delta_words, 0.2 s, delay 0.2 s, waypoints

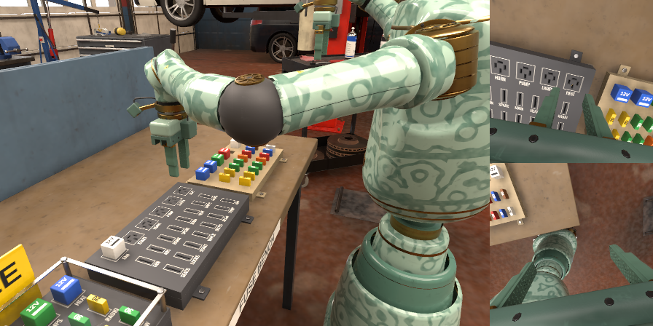R 239 127 1065, 0 100 0, 36 0 93, 110. L -152 321 654, 1 100 -1, 35 0 94, 36. Base. Camera 427, 0 43 90, 100 1 0

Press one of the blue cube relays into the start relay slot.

R right 0 L right 30 down 12 away 81 tipaway 1 tipleft 1 B500500500
